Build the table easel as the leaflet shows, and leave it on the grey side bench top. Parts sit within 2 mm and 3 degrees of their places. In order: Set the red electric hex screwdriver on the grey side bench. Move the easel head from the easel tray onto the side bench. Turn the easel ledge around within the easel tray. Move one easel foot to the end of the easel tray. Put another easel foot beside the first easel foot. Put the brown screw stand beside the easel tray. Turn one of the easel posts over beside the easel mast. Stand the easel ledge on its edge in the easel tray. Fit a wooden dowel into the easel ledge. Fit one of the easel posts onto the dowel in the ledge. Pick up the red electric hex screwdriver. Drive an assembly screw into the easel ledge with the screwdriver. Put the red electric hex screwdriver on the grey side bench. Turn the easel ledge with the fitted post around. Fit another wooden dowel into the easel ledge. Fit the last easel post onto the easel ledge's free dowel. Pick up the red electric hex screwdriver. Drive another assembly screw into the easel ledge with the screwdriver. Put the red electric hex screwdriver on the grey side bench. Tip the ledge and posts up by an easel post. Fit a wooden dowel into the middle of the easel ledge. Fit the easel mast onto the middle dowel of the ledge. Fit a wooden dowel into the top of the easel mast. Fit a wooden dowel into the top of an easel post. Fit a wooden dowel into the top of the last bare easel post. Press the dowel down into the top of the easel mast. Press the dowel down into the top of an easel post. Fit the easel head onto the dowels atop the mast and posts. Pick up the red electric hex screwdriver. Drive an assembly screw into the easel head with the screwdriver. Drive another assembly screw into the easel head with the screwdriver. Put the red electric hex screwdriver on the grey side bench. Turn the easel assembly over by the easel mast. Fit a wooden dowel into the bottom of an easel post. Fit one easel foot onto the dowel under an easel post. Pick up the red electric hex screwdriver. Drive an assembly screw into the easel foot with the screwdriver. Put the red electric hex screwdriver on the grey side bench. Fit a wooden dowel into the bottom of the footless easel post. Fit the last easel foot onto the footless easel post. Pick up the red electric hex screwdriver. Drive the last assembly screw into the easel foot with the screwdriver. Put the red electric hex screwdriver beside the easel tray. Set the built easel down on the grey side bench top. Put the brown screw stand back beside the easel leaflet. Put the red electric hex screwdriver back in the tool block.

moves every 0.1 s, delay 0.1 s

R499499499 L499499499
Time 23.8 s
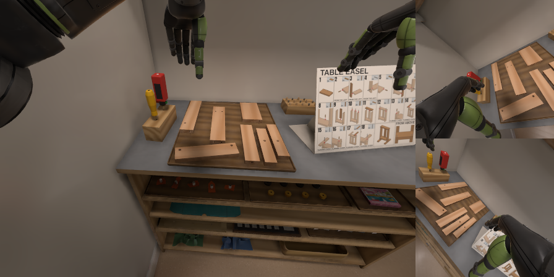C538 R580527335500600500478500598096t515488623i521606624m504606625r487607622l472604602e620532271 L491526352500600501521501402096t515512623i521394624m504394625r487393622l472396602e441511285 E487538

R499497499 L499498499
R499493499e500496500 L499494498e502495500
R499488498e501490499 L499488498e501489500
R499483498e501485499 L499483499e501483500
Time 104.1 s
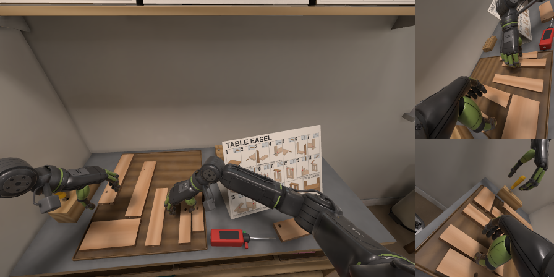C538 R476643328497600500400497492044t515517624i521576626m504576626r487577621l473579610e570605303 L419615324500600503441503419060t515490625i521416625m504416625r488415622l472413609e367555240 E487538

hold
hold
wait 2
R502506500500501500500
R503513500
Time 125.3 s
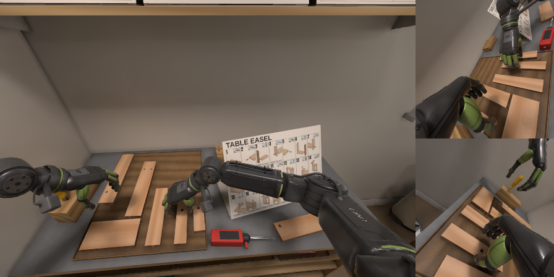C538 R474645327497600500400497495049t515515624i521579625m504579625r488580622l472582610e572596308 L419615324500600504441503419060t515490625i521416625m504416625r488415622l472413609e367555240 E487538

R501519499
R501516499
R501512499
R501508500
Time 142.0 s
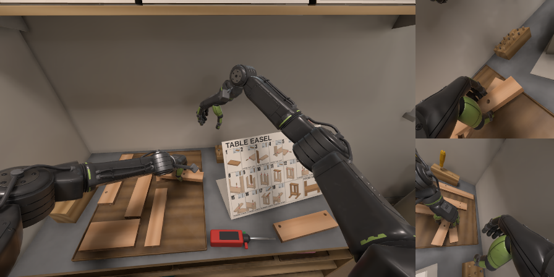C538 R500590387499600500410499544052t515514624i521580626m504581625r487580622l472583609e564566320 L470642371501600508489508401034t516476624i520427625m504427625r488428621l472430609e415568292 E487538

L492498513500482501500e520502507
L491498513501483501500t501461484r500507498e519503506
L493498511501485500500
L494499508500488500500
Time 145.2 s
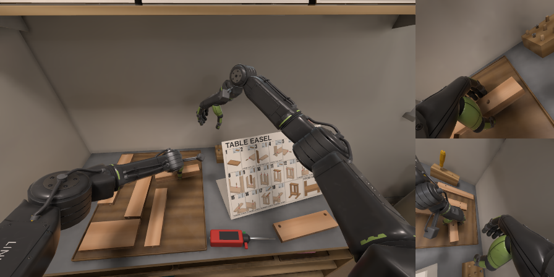C538 R500590387499600500410499544052t515514624i521580626m504581625r487580622l472583609e564566320 L466649379498600508522508403052t515487624i521420626m504420625r487420621l472418609e428574295 E487538

hold
R501494490500499500500 L499489499
R504489481500497500500 L500479499500501499500t500506500i500494500m500494500r500494500l501494500
R508483472500495500500 L504472501501502495500t500518500i500482500m500482500r500482500l501486497
R511481465500494500500 L508472503502503491500t500525498i500476498m500475500r500479500l500482494e491488500
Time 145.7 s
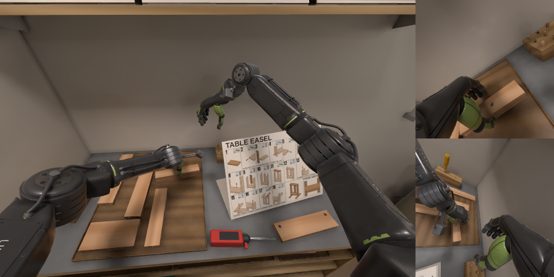C538 R502586380499600501409499541052t515514624i521580626m504581625r487580622l472583609e570567318 L467642380501600508520508402067t515494625i521411626m504412625r487412622l472411609e425571295 E487538

R514481459499493500500 L511475507502505488500t500518498l500486494e494491500
R519483456499494500500 L514480508502506485500r500491500l499491496
R524489456499496500500e536503485 L513482509503506483500r500494500
R528496457499496500500e538502482 L513483508503506483500t500501500l500498499
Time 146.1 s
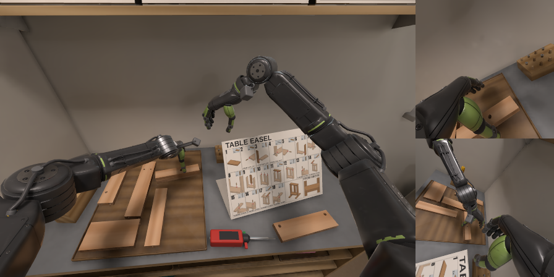C538 R511580362499600501406499533052t515514624i521580626m504581625r487580622l472583609e584568313 L473632384523597510514507401096t515512623i521395624m504394625r487394622l472397603e421569294 E487538

R530503460499495499500e536507479 L511484507503505486500
R531510464499493499500e535509476 L509487505503504489500
R528515471499491500500 L506492503502503492500
R523517478499491500500 L503495501501502495500
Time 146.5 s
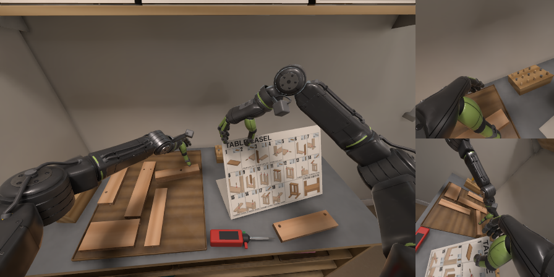C538 R524584348500600501403500523052t515514624i521580626m504581625r487580622l472583609e600571303 L478627387540591511509509401096t515512623i521395624m504394625r487393622l472395602e420570294 E487538

R516515485499493500500
R511511490499494500500
R506506494500496499500
R504503496500498499500 L499498498
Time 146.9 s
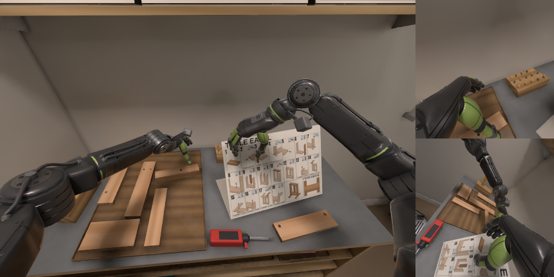C538 R529589343500600500401500515052t515514624i521580626m504581625r487580622l472583609e605573298 L479627387542590511508509401096t515512623i521395624m504394625r487393622l472395602e420571294 E487538

hold
R500500498
R499499498
hold
hold
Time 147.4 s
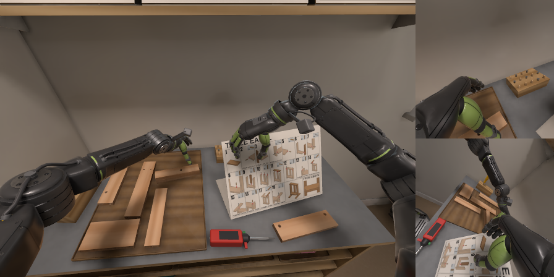C538 R530590343500600500401500514052t515514624i521580626m504581625r487580622l472583609e605573297 L479626387542590511508509401096t515512623i521395624m504394625r487393622l472395602e420570294 E487538

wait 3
L499499498
L498499498 B500500499
L496499498 B500500498
L496499497500499500500 B500500497
L495499497 B500500496
L493498497500499500500 B500500495
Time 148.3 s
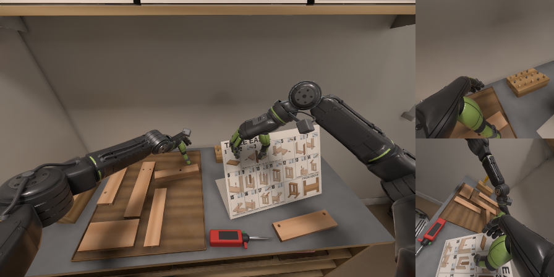C538 R530590343500600500401500514052t515514624i521580626m504581625r487580622l472583609e605573297 L477627387541590512509509401096t515512623i521395624m504394625r487393622l472395602e419570293 E487538

L492498497 B500500494
L491499497500498500500 B500499492
L490499496 B500499491
L489499496500498500500 B500500491
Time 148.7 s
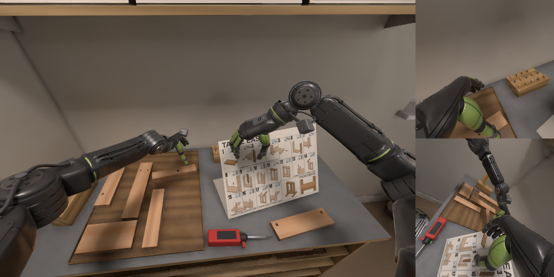C538 R530590343500600500401500514052t515514624i521580626m504581625r487580622l472583609e606573297 L474627387541590512511509401096t515512623i521395624m504394625r487393622l472395602e416570293 E487538

L487498496500498500500 B501500490
L485499495500498500500 B501499489
L485499496500498500500 B500499488
L484499495500497500500e490497496 B500500487
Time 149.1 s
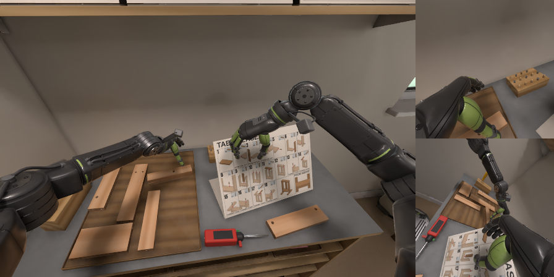C538 R530590343500600500401500514052t515514624i521580626m504581625r487580622l472583609e606573297 L468627385541590514514509401096t515512623i521395624m504394625r487393622l472395602e412570291 E487538

L484498493501497500500e489496496 B500500485
L481498494501497500500 B500499485
L481499494500497500500 B500499484
L481500493499497500500 B501500484
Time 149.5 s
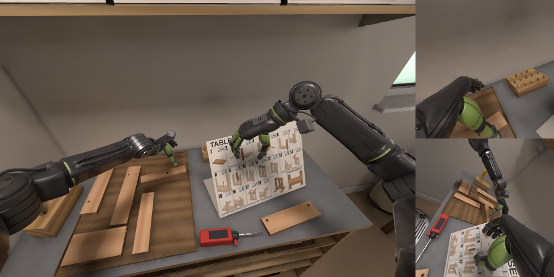C538 R530590343500600500401500514052t515514624i521580626m504581625r487580622l472583609e606573297 L461626384540590516518509402096t515512623i521395624m504394625r487393622l472395602e406569289 E487538

L480499493500497499500 B501500483
L478499492500496499500 B500499482
L478499491500496500500 B500499481
L478498491500496501500 B501499480
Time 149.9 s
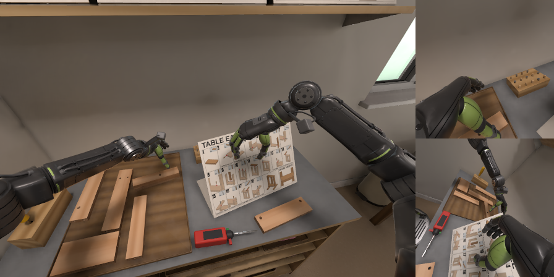C538 R530590343500600500401500514052t515514624i521580626m504581625r487580622l472583609e606573296 L452627381540590518524509403096t515512623i521395624m504394625r487393622l472395602e400569284 E487538

L477499491500496500500e487497491 B501499480
L477499490500496500500 B500499479
L476499489500496500500 B500499479
L476499488500496500500 B500499478
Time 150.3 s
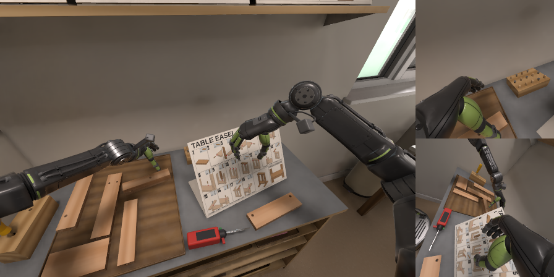C538 R530590343500600500401500514052t515514624i521580626m504581625r487580622l472583609e606573296 L442626378538590521530509405096t515512623i521395624m504394625r487393622l472395602e393568279 E487538

L475499488500496500500 B501500477
L474499488500496500500 B501500477
L474499487500495500500e486496486 B500499477
L474499486500495500500 B500499476
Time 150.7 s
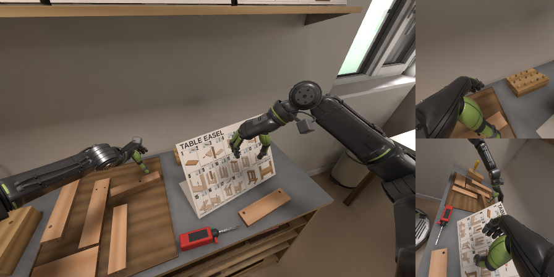C538 R530590343500600500401500514052t515514624i521580626m504581625r487580622l472583609e606573296 L431627373536590523536509407096t515512623i521395624m504394625r487393622l472395602e386568273 E487538

L475498485500495500500 B501499476
L475499485500495500500 B501499476
L475500485500496500500 B500499476
L475499484500496500500 B500499475
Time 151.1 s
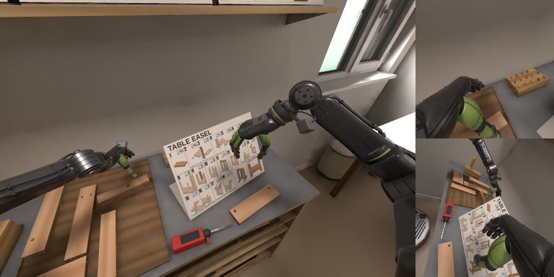C538 R530590343500600500401500514052t515514624i521580626m504581625r487580622l472583609e606573296 L420626367535590526543509410096t515512623i521395624m504394625r487393622l472395602e380568266 E487538

L474499483500495500500 B501499475
L475499483500495500500 B501499475
L476499483500495500500e490496483 B500499475
L476499482500495500500e490494482 B500499475
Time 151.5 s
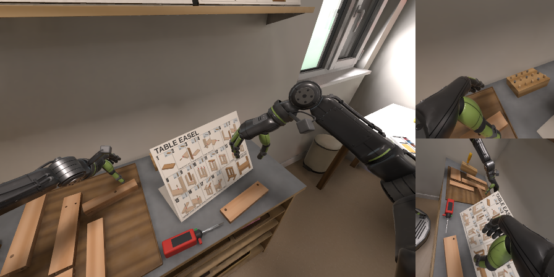C538 R530590343500600500401500514052t515514624i521580626m504581625r487580622l472583609e606573296 L409626361533590528549509414096t515512623i521395624m504394625r487393622l472395602e374567257 E487538

L476498481500495500500 B501499475
L477499481499495500500 B501499476
L478499482499495500500 B500499476
L478499481500496500500 B500499476
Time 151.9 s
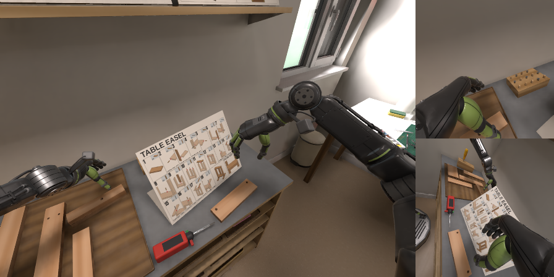C538 R530590343500600500401500514052t515514624i521580626m504581625r487580622l472583609e606573297 L398627353530590530556509418096t515512623i521395624m504394625r487393622l472395602e370566249 E487538

L478499480500496500500 B501499475
L479499480500495500500 B501499476
L480499481500495500500 B500499477
L481499480500495500500 B500499477
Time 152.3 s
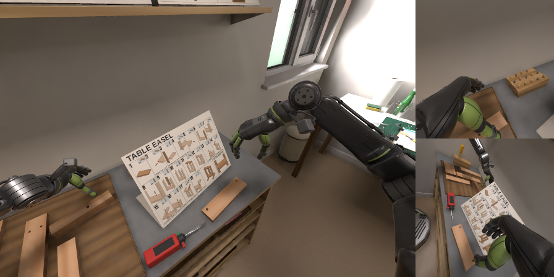C538 R530590343500600500401500514052t515514624i521580626m504581625r487580622l472583609e606573297 L388627345528590533562509422096t515512623i521395624m504394625r487393622l472395602e367565239 E487538

L481499480500496500500 B501499477
L482499480500496500500 B501500478
L482499481500496500500 B500500478
L483499481500496500500 B500499479
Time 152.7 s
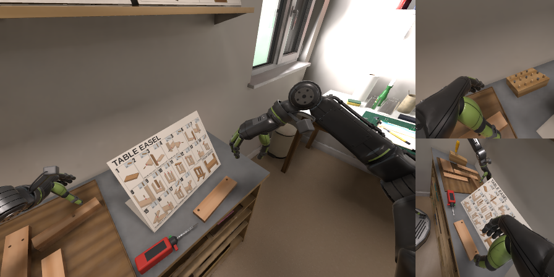C538 R530590343500600500401500514052t515514624i521580626m504581625r487580622l472583609e606573297 L380627337526590534567509426096t515512623i521395624m504394625r487393622l472395602e365564231 E487538

L484498480500496500500 B501499479
L485498481500496500500 B501499480
L487499482500496500500 B500499481
L487500482500496500500 B500499481
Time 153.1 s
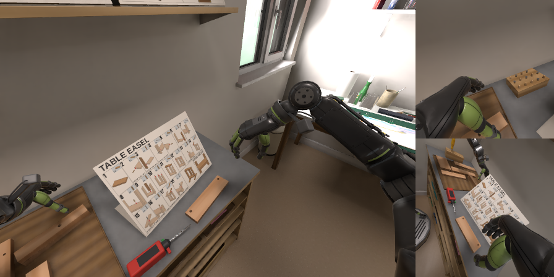C538 R530590343500600500401500514052t515514624i521580626m504581625r487580622l472583609e606573297 L372627329524590536571509431096t515512623i521395624m504394625r487393622l472395602e365563223 E487538

L487499482500496500500 B500500482
L488498483500497500500 B501500483
L489499484500497500500 B501499484
L489499485500497500500 B500499484
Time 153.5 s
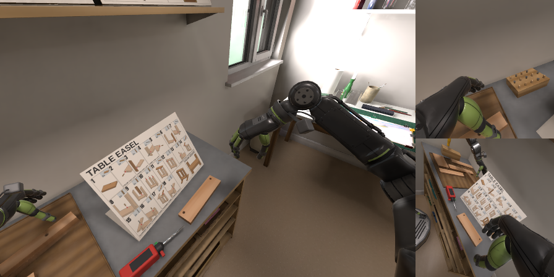C538 R530590343500600500401500514052t515514624i521580626m504581625r487580622l472583609e606573298 L367626322522590537575509435096t515512623i521395624m504394625r487393622l472395602e365561216 E487538

L491499485500497500500 B500499485
L492498485500497500500 B500500486
L492499486 B500500487
L493499488500498500500 B500499488
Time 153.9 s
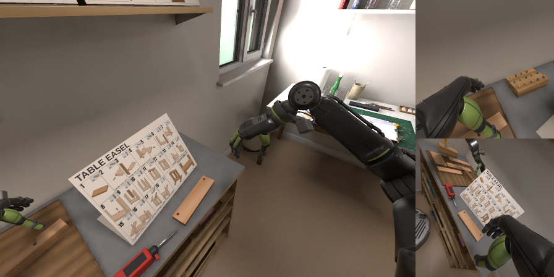C538 R530590343500600500401500514052t515514624i521580626m504581625r487580622l472583609e606573297 L362626316520590538578509438096t515512623i521395624m504394625r487393622l472395602e365559210 E487538

L493499489500498500500 B501499490
L495499490500498500500 B501500490
L495499490500498500500 B500500491
L496499491 B500500492
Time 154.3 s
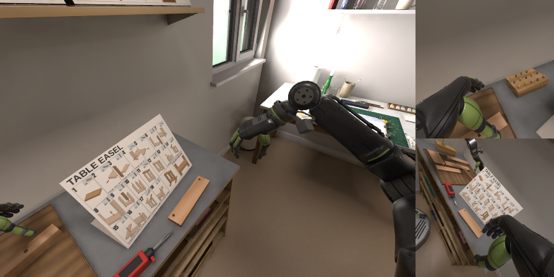C538 R530590343500600500401500514052t515514624i521580626m504581625r487580622l472583609e606573298 L359627311519590539580509440096t515512623i521395624m504394625r487393622l472395602e365558206 E487538

L496498491500499501500 B500500493
L497498493500498501500 B500500494
L498499495 B500499495
L499499496 B500499496
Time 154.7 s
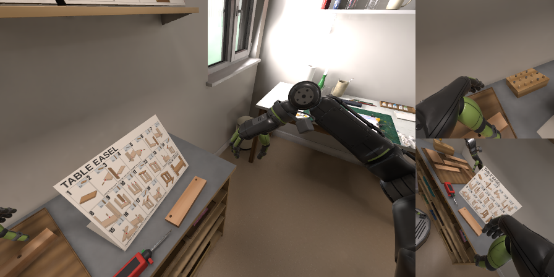C538 R530590343500600500401500514052t515514624i521580626m504581625r487580622l472583609e606573298 L357626309518590539581509442096t515512623i521395624m504394625r487393622l472395602e366557204 E487538

L500499497
L500499498 B500500499
hold
hold
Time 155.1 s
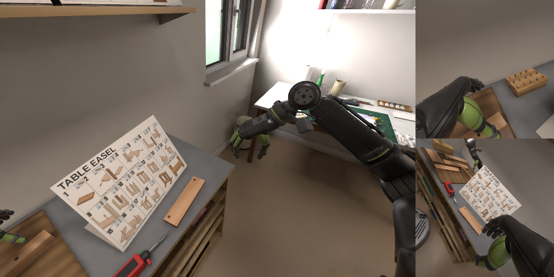C538 R530590343500600500401500514052t515514624i521580626m504581625r487580622l472583609e606573298 L357627308518590539581509442096t515512623i521395624m504394625r487393622l472395602e366557204 E487538

L501498499
L501498499
hold
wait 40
L499495508
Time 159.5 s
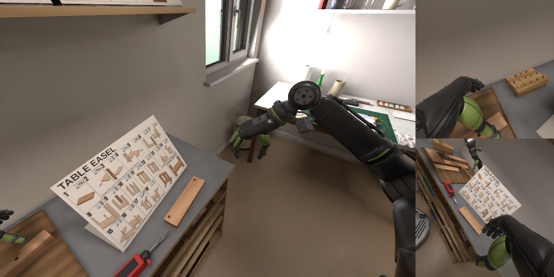C538 R530590343500600500401500514052t515514624i521580626m504581625r487580622l472583609e606573298 L357627308518590539581509442096t515512623i521395624m504394625r487393622l472395602e366557203 E487538

L497492518
L498491528
L499492537
L503496543
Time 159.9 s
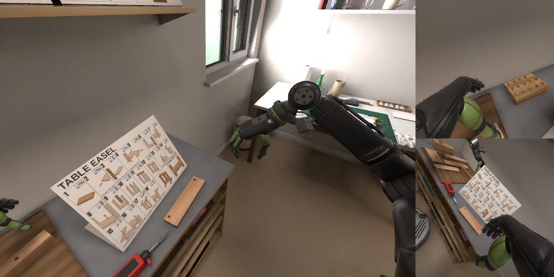C538 R530590343500600500401500514052t515514624i521580626m504581625r487580622l472583609e606573298 L355624319518590539581509442096t515512623i521395624m504394625r487393622l472395602e365560213 E487538

L508501547500499500500
L511506548
L514509547
L516514544e510513548
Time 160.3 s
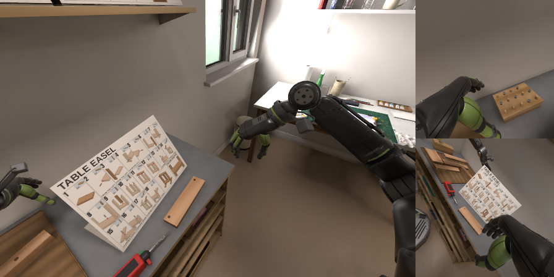C538 R530590343500600500401501514052t515514624i521580626m504581625r487580622l472583609e606573298 L360626340518590539581508443096t515512623i521395624m504394625r487393622l472395602e366566233 E487538

L516516540e512511543
L515515534
L514514527
L510510519
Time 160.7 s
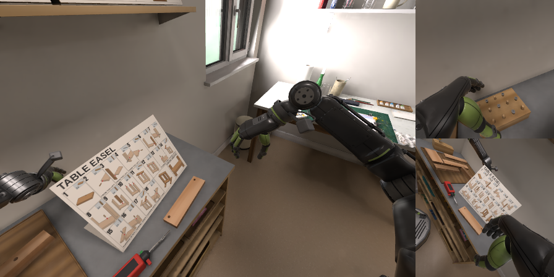C538 R530590343500600500401500514052t515514624i521580626m504581625r487580622l472583609e606573298 L366633356518590539581509443096t515512623i521395624m504394625r487393622l472395602e371571249 E487538

L507507513
L505504508
L503502504
hold
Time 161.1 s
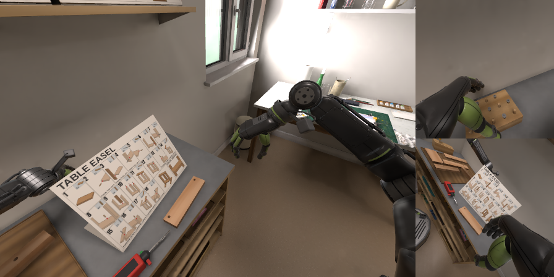C538 R530590343500600500401500514052t515514624i521580626m504581625r487580622l472583609e606573298 L368636361518590539581509443096t515512623i521395624m504394625r487393622l472395602e374573254 E487538

L500499500
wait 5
L501498499
hold
L501499499
L501499499
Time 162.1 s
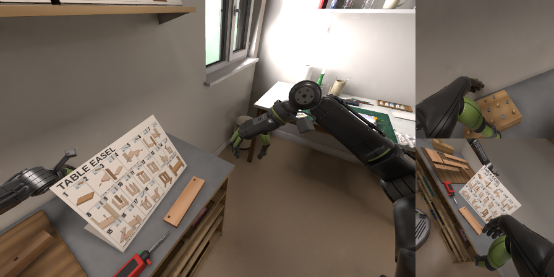C538 R530590343500600500401500514052t515514624i521580626m504581625r487580622l472583609e606573298 L368636361517590539582509443096t515512623i521395624m504394625r487393622l472395602e374573254 E487538

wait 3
L500507499t500498501i500501501m500501500r500502500l500501501
L499516498
L499521498500500499500
L499520499
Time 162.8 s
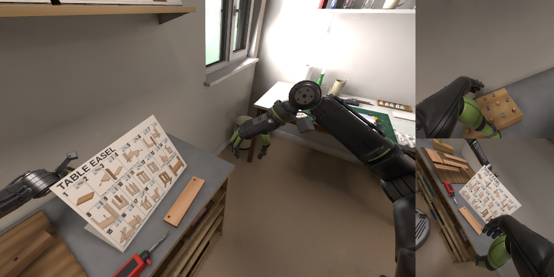C538 R530590343500600500401500514052t515514624i521580626m504581625r487580622l472583609e606573298 L368641361518590539581509443096t515511623i521395624m504395625r487395622l472397603e375576255 E487538

L500518499
L500514499
L501509499
L500504499
